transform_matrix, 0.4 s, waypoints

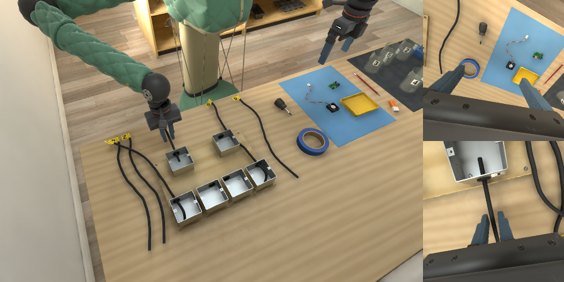R 579 -632 840, 18 -3 -98, -17 -98 0, 18. L 768 -87 1081, 0 0 -100, 0 100 0, 110. Camera 1070 -815 1539, -45 35 -82, 59 81 2
right matrix: 0.969 -0.174 0.175 0.579 -0.171 -0.985 -0.034 -0.632 0.179 0.003 -0.984 0.840; gripper: 0.018
left matrix: -1.000 0.000 -0.002 0.768 0.000 1.000 0.003 -0.087 0.002 0.003 -1.000 1.081; gripper: 0.110

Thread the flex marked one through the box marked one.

right matrix: 0.980 -0.175 0.098 0.580 -0.174 -0.985 -0.017 -0.632 0.099 0.000 -0.995 0.848
left matrix: -1.000 0.000 -0.002 0.767 0.000 1.000 0.003 -0.087 0.002 0.003 -1.000 1.081
